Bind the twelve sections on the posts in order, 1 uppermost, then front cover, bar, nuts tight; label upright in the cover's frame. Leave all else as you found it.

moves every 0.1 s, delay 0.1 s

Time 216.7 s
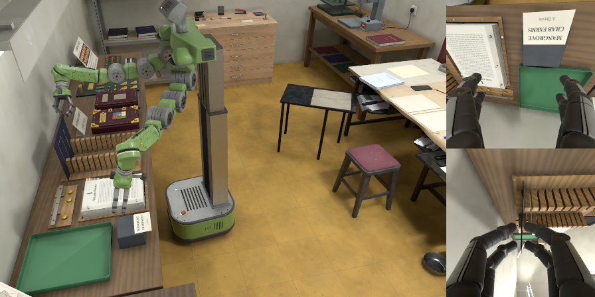C536 R276751677515571431598500521011t518486646i518513646m482514646r482486647e341719740 L391754514468594509518516403126t518574647i518426647m482426647r482574647e430703584

R509503471
R509502470
R508502474
R506501480
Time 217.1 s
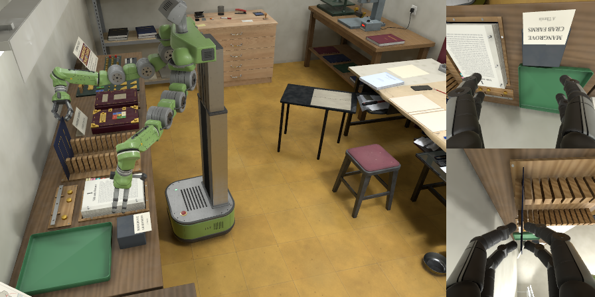C536 R279753665515571431598500521011t518486646i518513646m482514646r482486647e343719734 L391754514468594509518516403126t518574647i518426647m482426647r482574647e430703584

R504500490
hold
hold
hold
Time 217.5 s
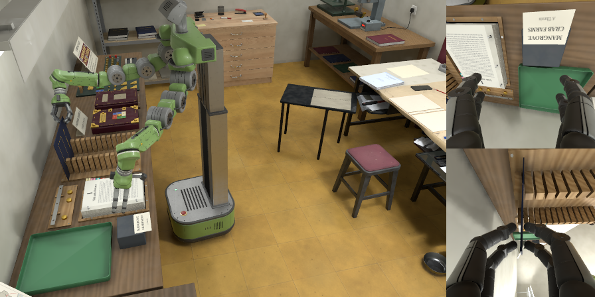C536 R280753661515571431598500521011t518486646i518513646m482514646r482486647e343718731 L391754514468594509518516403126t518574647i518426647m482426647r482574647e430703584

hold
R502499501
hold
R503499501
hold
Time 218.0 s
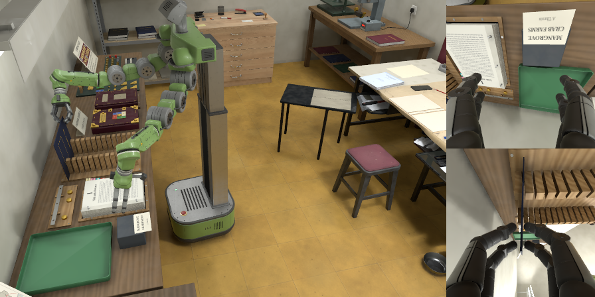C536 R280753660515571431598500521011t518486646i518513646m482514646r482486647e343718731 L391754514468594509518516403126t518574647i518426647m482426647r482574647e430703584

hold
hold
Rt500504500i500496500m500496500r500506499
Rr500506499
Rt500504500m500496500r500505500
